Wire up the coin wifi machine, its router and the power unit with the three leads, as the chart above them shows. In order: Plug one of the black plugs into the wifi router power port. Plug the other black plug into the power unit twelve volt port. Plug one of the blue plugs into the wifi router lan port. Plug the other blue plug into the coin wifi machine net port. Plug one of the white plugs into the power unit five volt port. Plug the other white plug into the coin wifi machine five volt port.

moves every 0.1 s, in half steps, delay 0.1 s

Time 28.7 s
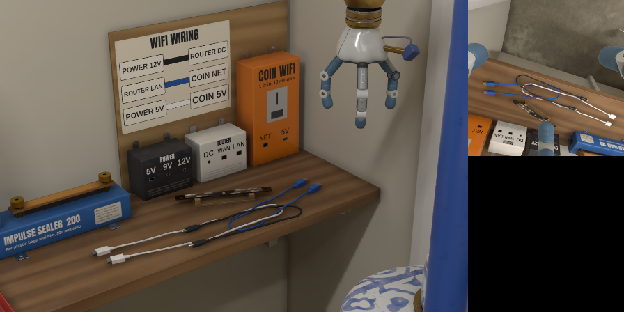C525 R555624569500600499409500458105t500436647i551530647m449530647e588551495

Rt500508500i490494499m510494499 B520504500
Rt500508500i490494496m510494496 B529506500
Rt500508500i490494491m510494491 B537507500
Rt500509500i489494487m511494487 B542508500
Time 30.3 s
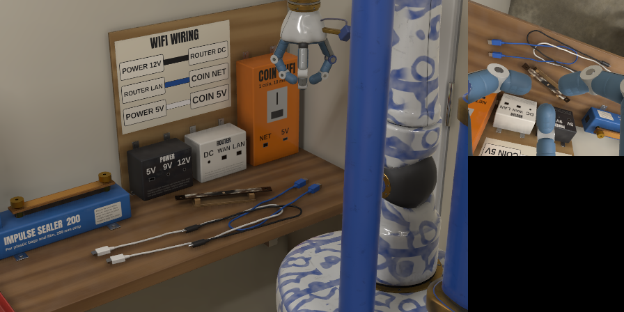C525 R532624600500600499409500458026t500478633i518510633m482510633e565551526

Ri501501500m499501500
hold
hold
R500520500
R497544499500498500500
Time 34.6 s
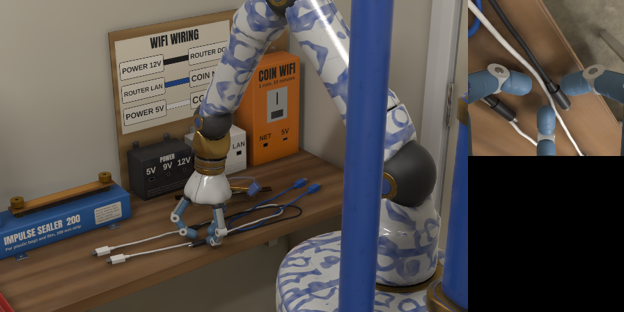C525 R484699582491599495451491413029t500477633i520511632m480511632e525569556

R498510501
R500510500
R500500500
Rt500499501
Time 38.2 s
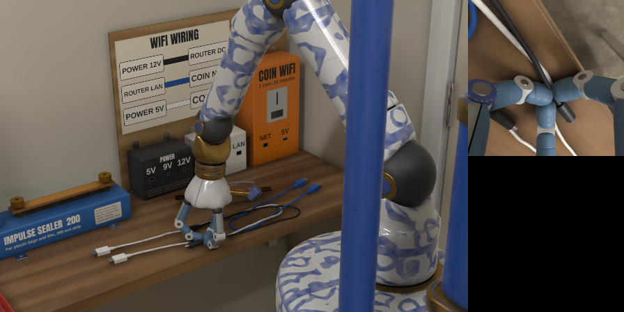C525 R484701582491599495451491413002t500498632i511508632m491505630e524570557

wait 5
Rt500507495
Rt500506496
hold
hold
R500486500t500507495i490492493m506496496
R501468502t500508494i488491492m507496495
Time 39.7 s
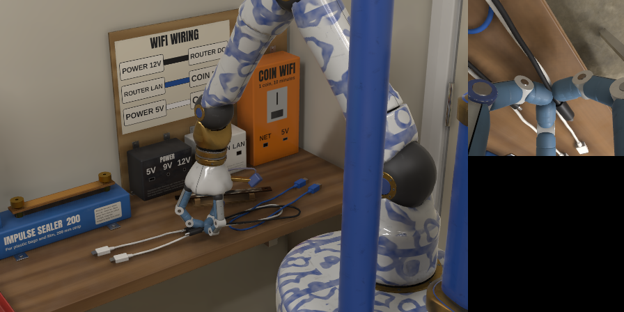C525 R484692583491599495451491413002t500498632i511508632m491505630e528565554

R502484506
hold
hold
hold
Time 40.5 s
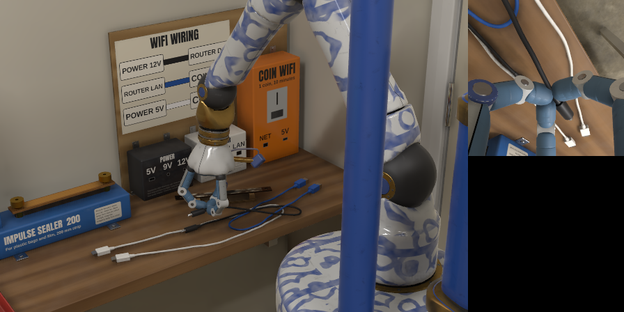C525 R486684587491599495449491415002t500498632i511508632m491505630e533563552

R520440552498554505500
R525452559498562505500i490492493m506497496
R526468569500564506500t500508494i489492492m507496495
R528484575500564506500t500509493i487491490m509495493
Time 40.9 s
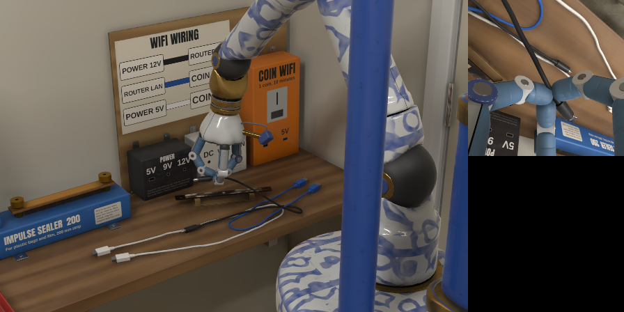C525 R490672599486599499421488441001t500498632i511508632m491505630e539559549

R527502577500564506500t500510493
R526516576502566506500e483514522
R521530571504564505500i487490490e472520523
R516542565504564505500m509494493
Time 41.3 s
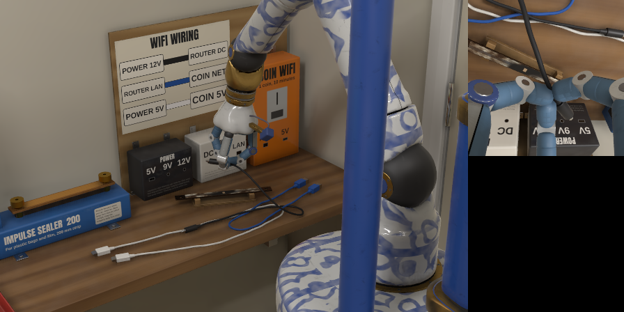C525 R496673615483598507403484483001t500499632i510508632m491506630e538561553

R513556562504564505500
R507564559504562505500
R498562556504552505500
R488552554503538503500
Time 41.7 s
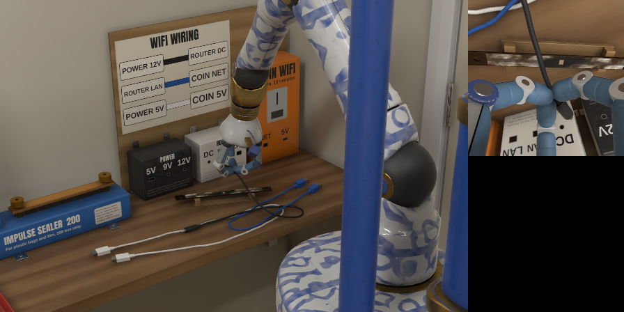C525 R498685628485598516405481526001t500499632i510508633m491506630e531568560

R481536541503520501500
R481522529503508501500
Rt500508494i489491491m508495494
R497502503t500507495i490492493m506496496
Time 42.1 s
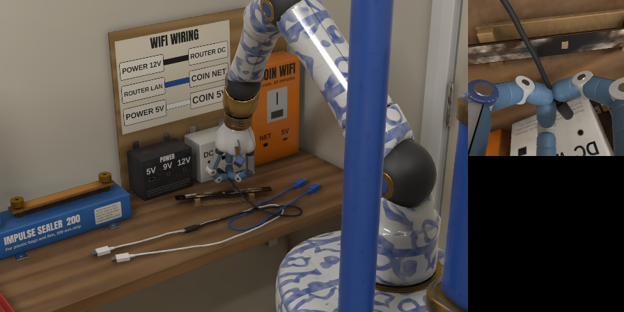C525 R495692636487597519410480539001t500499632i510508633m491506630e524576567

hold
hold
R495496508
R489490515502498499500
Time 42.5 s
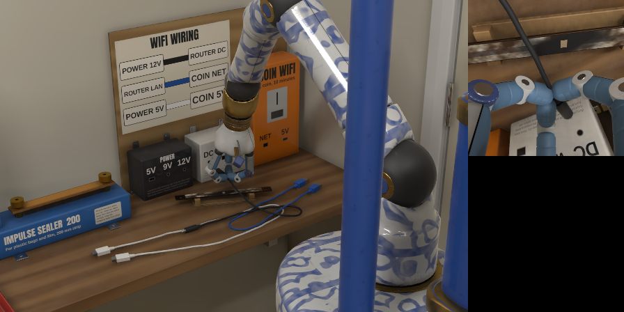C525 R495692636486597519410480539001t500498632i511508633m491505631e524576567

R486490518
R486490518
R491496516
R492500514
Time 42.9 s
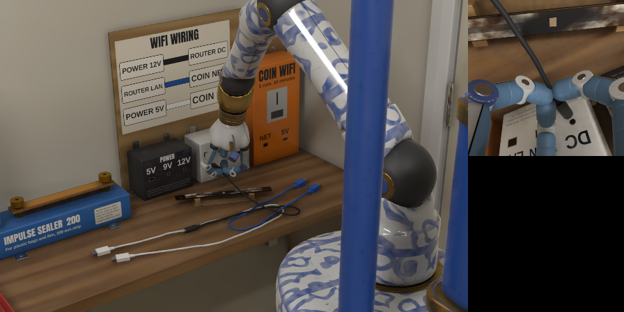C525 R492690640487597520410480538001t500498632i511508633m491505631e522577568

R495504510
R497504508
R497504508
R497502510
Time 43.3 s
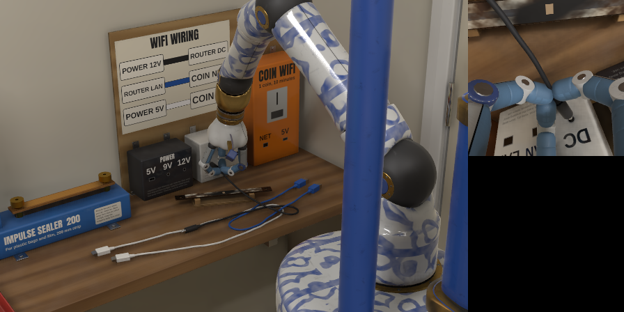C525 R491691642487597520410480538001t500498632i511508633m491505631e522579569

R497502508
R498500505t500509493i488491491m507496494
Rt500510493i487491490m509495493
Rt500511492i486490489m510494492
R497500503501498502500
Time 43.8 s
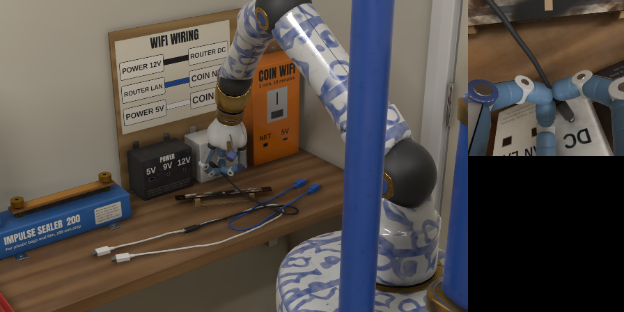C525 R491691643487597520410479538001t500498633i511508633m491505631e522580570

R498498505509498507500
R496496506518500513500
R496492506521500516500
R494492507523500515500
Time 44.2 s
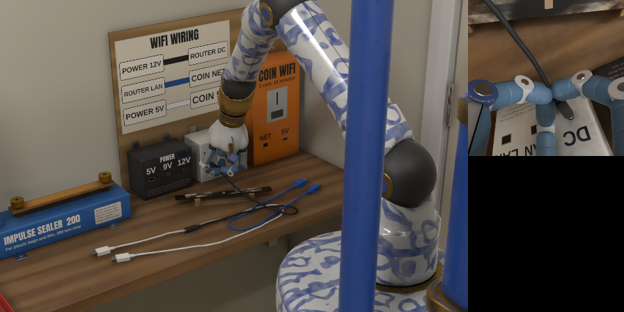C525 R491691643482595526411473536001t500498633i510508633m491505631e524578569

R496494506523500515500
R494494507521500516500
R493494511515500511500
R492494514
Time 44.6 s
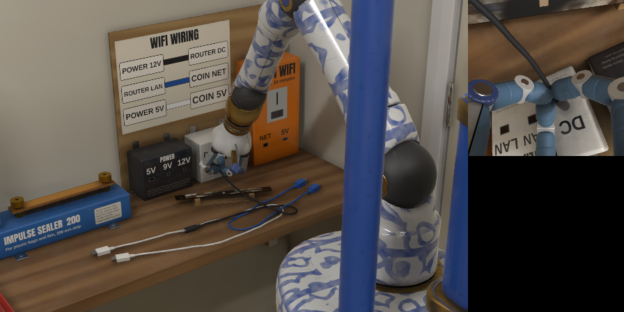C525 R490690643472587540414459530001t500498633i511508633m491505631e533574571

R489496515
R490498514
R489498517
R486500520
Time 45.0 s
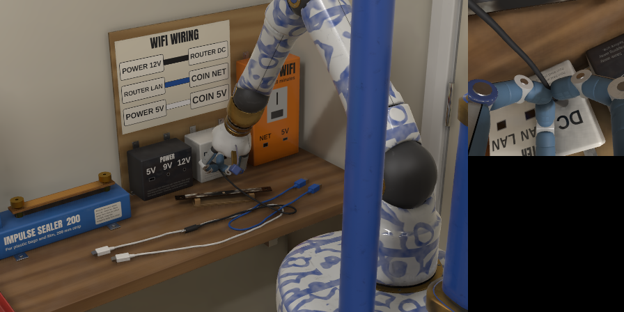C525 R489689645471586542415456529001t500497633i511507633m491504631e535574573

R485500523
R483500523
R483502522
R483502522
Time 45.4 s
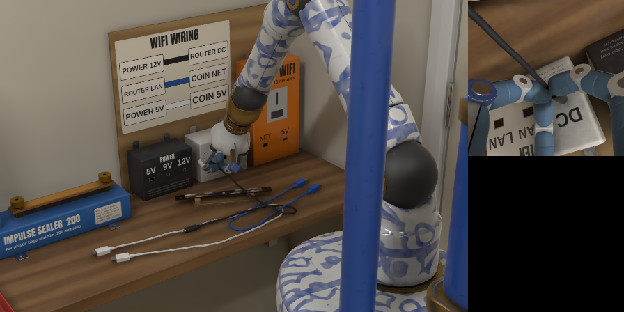C525 R489689646470586542415456529003t500496633i515502632m491503631e534575573

R481502524
R499504503
R499504503500500500500
R497504503
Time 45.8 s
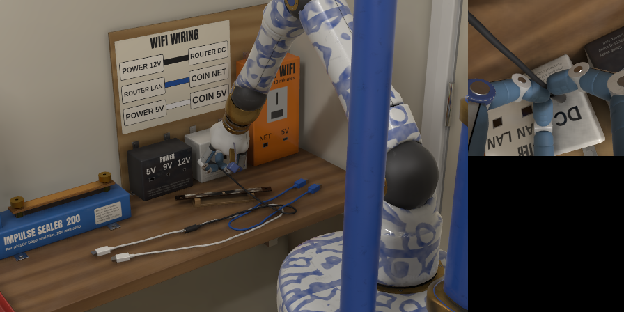C525 R489689646470585543415456529003t500496633i515502632m491503631e534574573

hold
hold
hold
R497500499
R500500494
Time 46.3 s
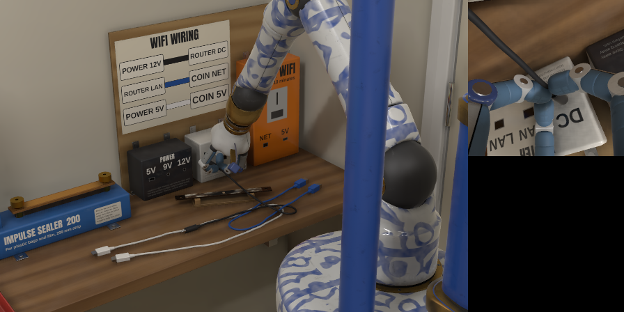C525 R489689646471586542415456530003t500497633i515502632m491503631e534574573

R500500494
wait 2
R498500501t500509492i484494490m509496492
Rt500499496i491498494m503499496
Rt500487500i499503498m496503500
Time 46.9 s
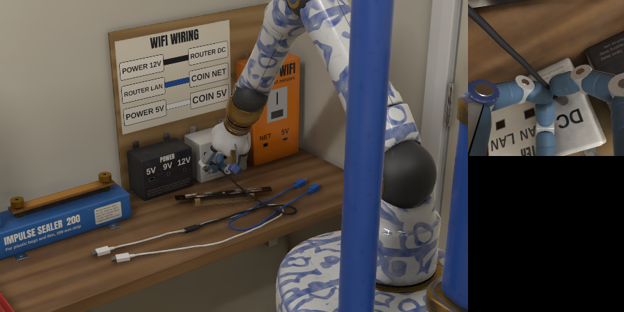C525 R489689645471586542415456530002t500498633i514504633m491504631e535574573

R499498498t500486500i502505500m493505502
R502492495t500484501i503505500
R504488494t500491500i503504501
R507484491t500497500
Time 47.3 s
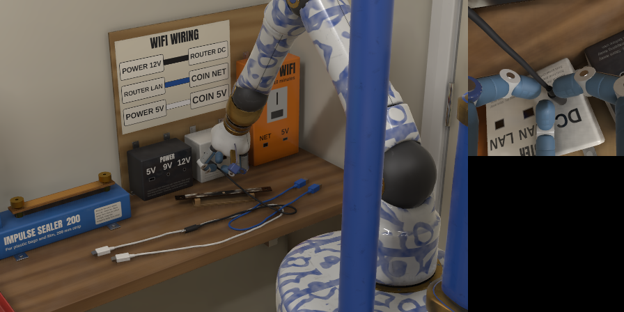C525 R489689645470586542415456529017t500484633i515508632m486508632e535573572

R508480488i500501500
R508476488
R508478488
R506486493
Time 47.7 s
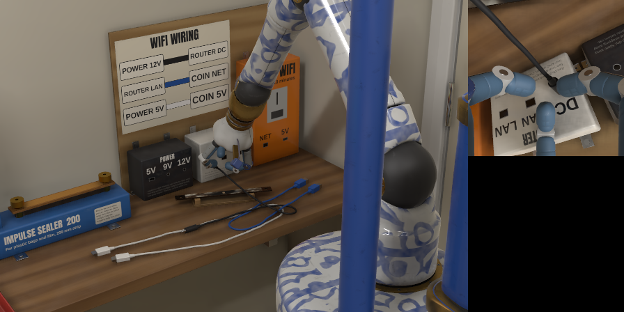C525 R490685643470586542415456529022t500481633i517510633m484509633e536570569

R503494497
hold
hold
R504486488t500496500i503502500m497502500
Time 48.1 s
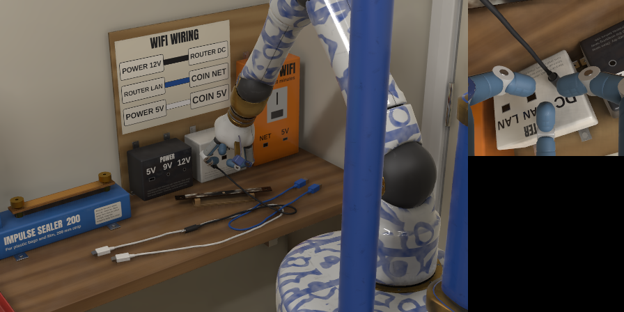C525 R491683642470586542415456529022t500481633i516510633m484509633e537569567

R508472471500498500500
R511462451498482494500m497502500
R510462441494464489500
R508462437489450487500
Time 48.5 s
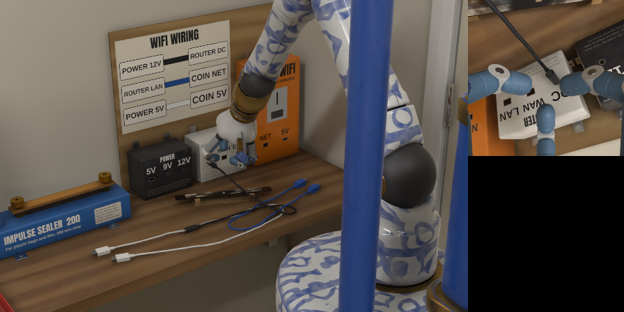C525 R492678636470586541413457525028t500477633i519511633m481511633e540565562

R508462437488442485500
R501466440487438483500
R490474440489438483500
R477482440491438482500
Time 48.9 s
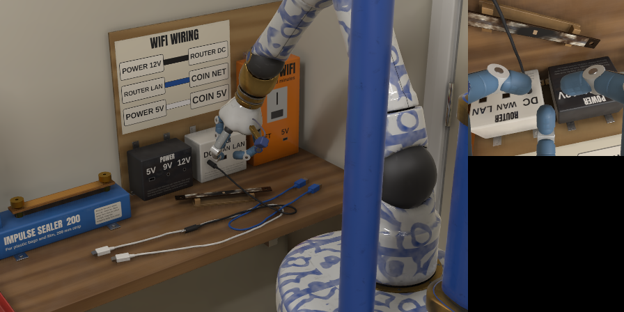C525 R493671623466592522406467493029t500477633i519512633m480511633e547560557

R468490439493438481500
R458500441495438482500
R455510442497438482500
R455524444499438481500e457518510
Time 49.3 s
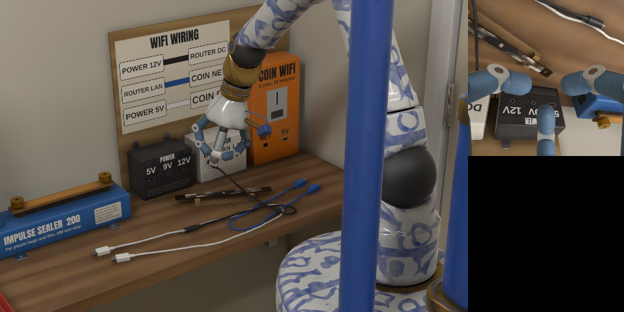C525 R487668610473596504414478453030t500477633i519512633m480511633e545560556

R460536451502442482500
R465544460503448484500
R473544468504458488500
R481534477503470492500
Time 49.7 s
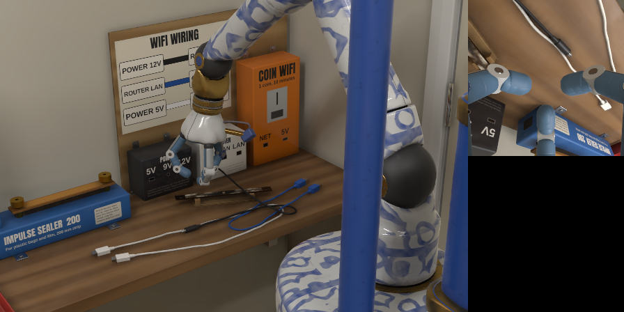C525 R479675599486599495439488422030t500477633i519512633m480511633e537564558

R490524485502480495500
R495510493
hold
hold
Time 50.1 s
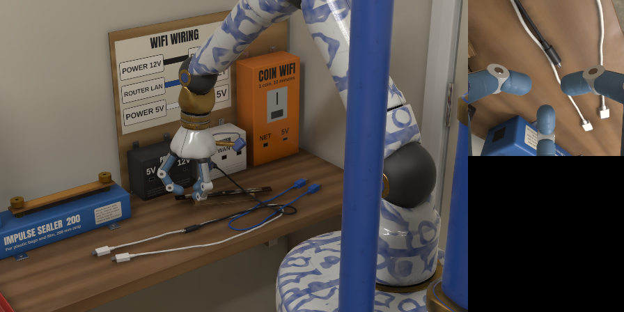C525 R477681596491599495452491413030t500477633i519512633m480511633e532567560

hold
R503514501500498500500
R507528502
R510546503498496501500
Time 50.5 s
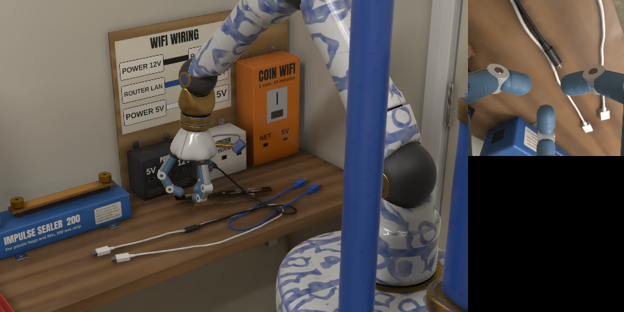C525 R477683596491599495452491413030t500477633i519512633m480511633e532567560

R510556503
R507558502500498500500
R505552502500498500500
R504538500
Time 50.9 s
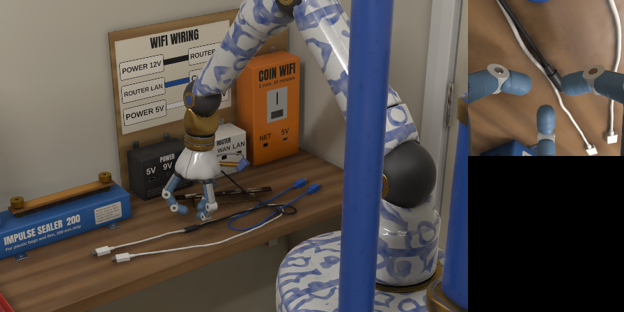C525 R479694596491599494454491412030t500477633i519512633m480511633e530571565

R503526501
hold
R500504500
R500500500
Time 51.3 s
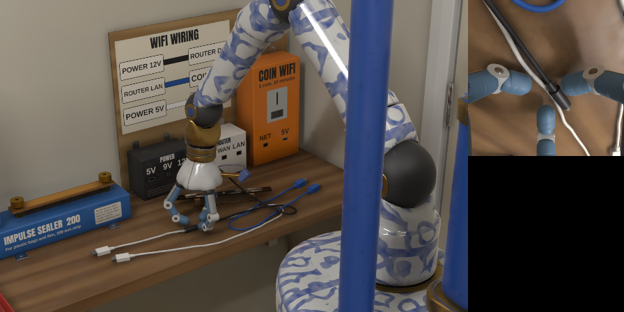C525 R479699597491599494454490412030t500477633i519512633m480511633e528574568

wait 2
R500504500502502499500
R500508500
R500510500
R500510500
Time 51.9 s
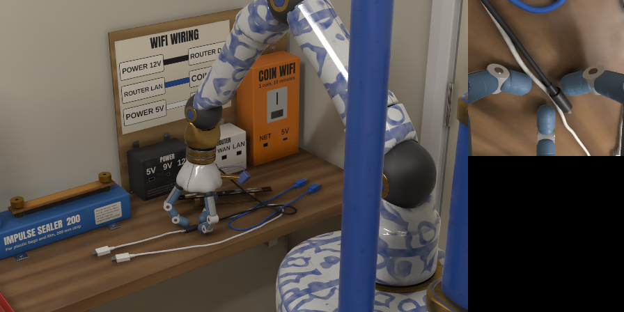C525 R479700597491599495454491412030t500477633i519512633m480511633e527575568

R500510500
R500498500
hold
hold
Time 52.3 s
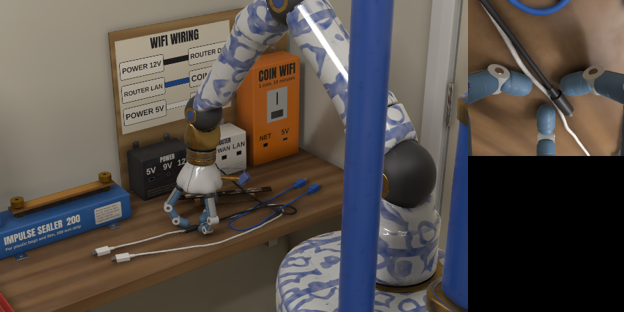C525 R479700597491600495454492412029t500477632i519512632m480511633e527575568

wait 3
R501502497t500505500i497498500m504498500
Rt500506500i496497500m505497500
R502502499i496497500
Rt500504500i496497500m505497500
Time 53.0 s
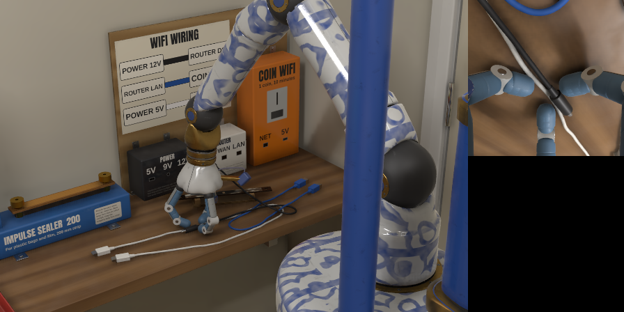C525 R479700597491599495454491412023t500481632i517511633m483510633e527575568

R500502500498502501500t500503500i496497500m505497499
Rt500503500i496497500m505497499
R500504500t500503501i499500500m505497500
Rt500503501i500501500
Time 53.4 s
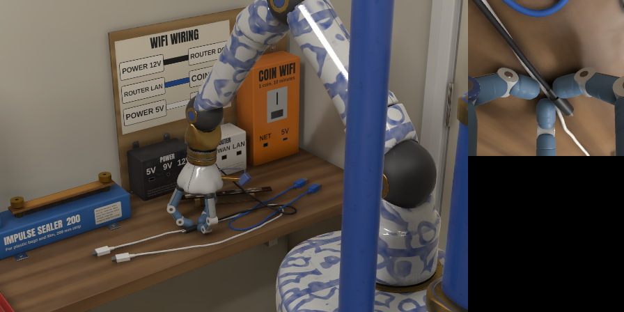C525 R479700597491599494453491412014t500485632i514507633m487507633e527575569

Rt500504501m501500500
Rt500504500m500500499
Rt500505500
Rt500505500
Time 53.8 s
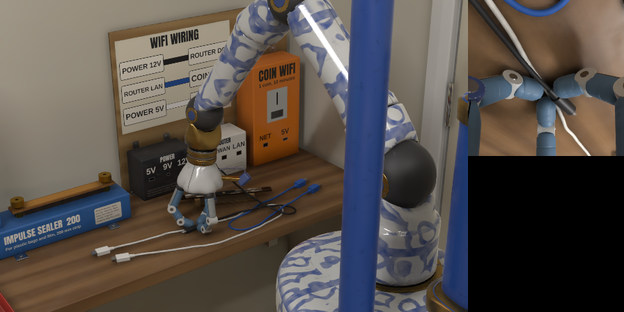C525 R479700597491599494453491412011t500489633i514508633m488507634e527575569

hold
Rt500504500
Rt500505500
hold
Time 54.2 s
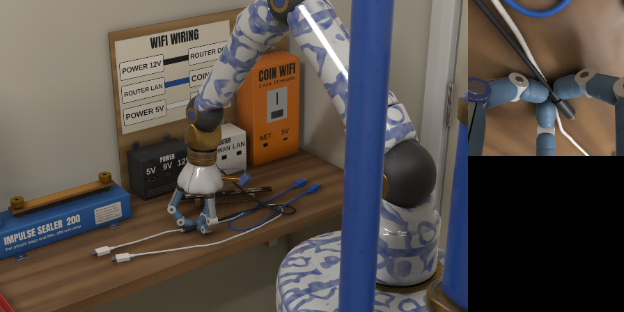C525 R479700597491599494453491412008t500494632i514508632m488507633e527575569

Rt500505500
Rt500502498i496497498m504498497
Rt500505495i491494494m510495493
Rt500509493i486491491m514492490
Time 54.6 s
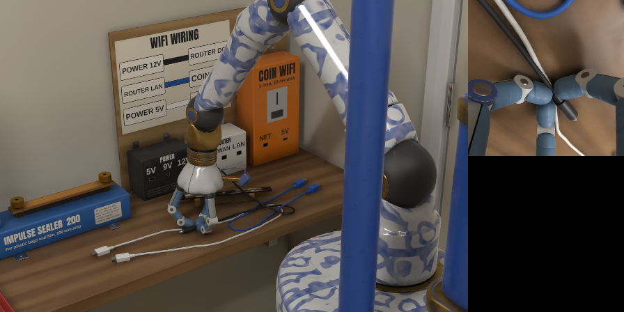C525 R479700597491599494453491412005t500497633i514509633m489507633e527575569

Rt500509493i487491491
Rt500506496i492494494m507495495
hold
hold
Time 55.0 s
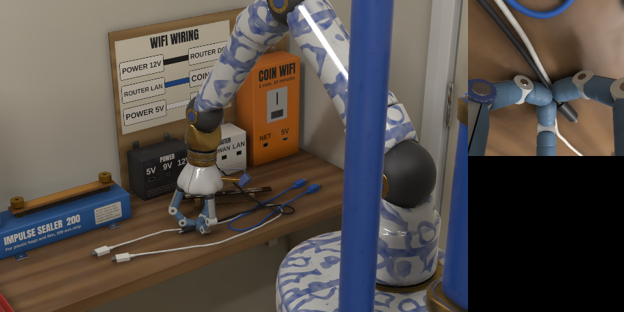C525 R479701597491599494453491412001t500498631i511508631m492505631e527576569

R500490500
R500476500
R503460501i492494494
R505448507
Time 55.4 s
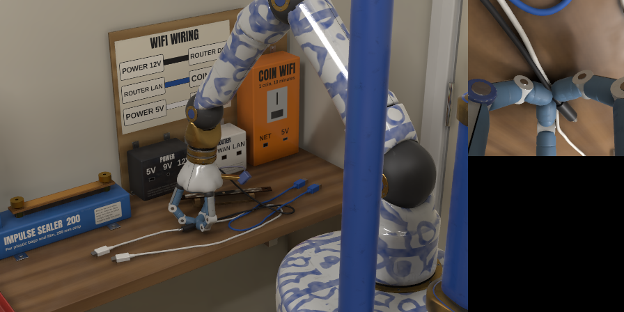C525 R479699597491599494453491412001t500498632i511508632m492505631e528574568

R506450511
R505462509
R502480506
hold
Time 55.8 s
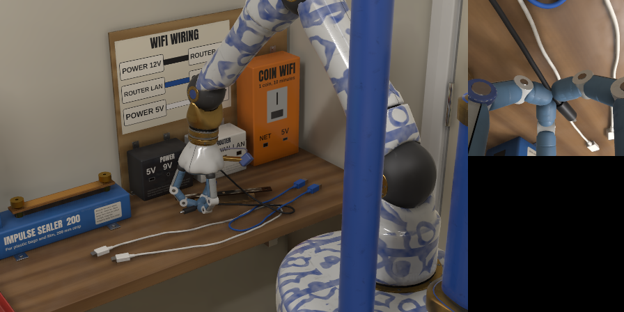C525 R480689598491599494453491412001t500498632i511508632m492505631e532570565

hold
R501498502
R504484509
R507468519500502500500
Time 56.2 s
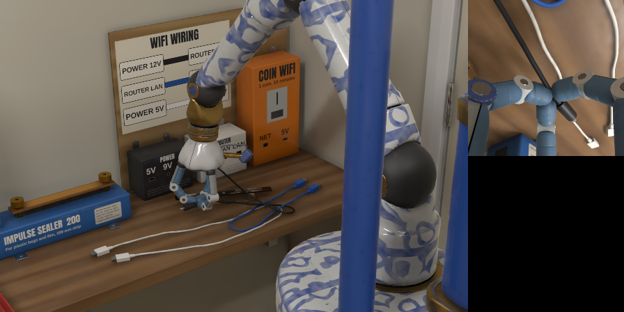C525 R480688599491599494453491412001t500498632i511508632m492505631e532570565

R509458524500518500500
R510460526498536501500
R510470526499548503500
R511482528499556503500
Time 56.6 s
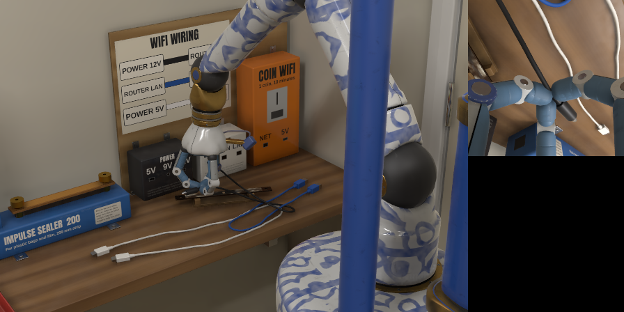C525 R482681603490599495442490419001t500498632i511508632m492505631e535567563

R511492528499558503500t500507495i490493493m509495494
R509500531499560503500t500508494i489492492m510494492
R509504529501560504500t500509493i488492491m511493491
R506510528501558504500
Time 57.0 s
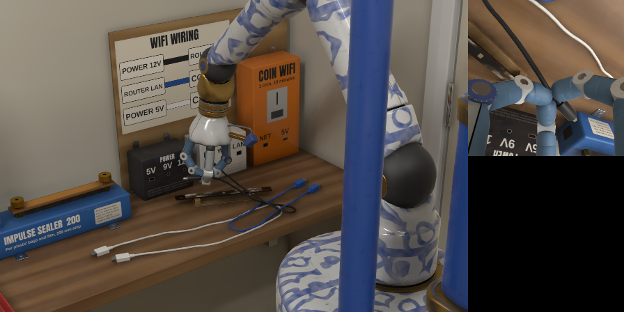C525 R484679609487599499415488449001t500498632i511508632m492505631e536566562

R504514526501558504500
R502518527501560502500
R500520523501560502500
R498522524501558504500e467514493
